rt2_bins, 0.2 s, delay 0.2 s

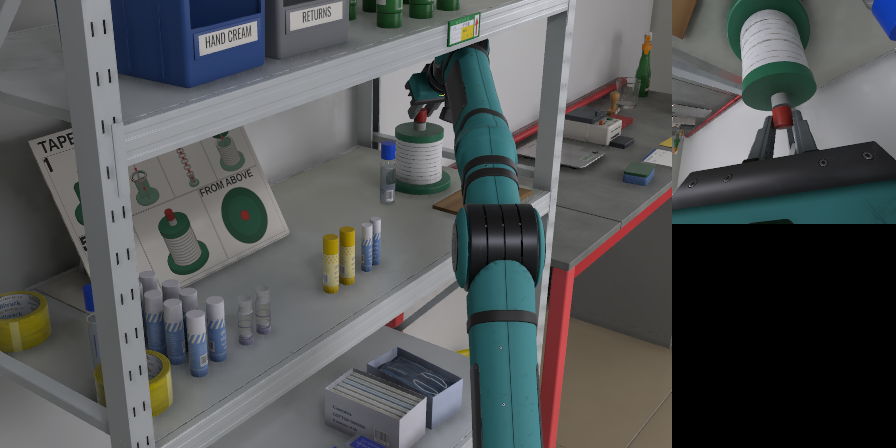R 541 -951 158, 51 -49 -71, 69 72 0, 25. Base. Camera -65 787 715, 38 -83 -40, -91 -41 0

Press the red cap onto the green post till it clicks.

0 128 128 128 128 128 128 158 128 128 128
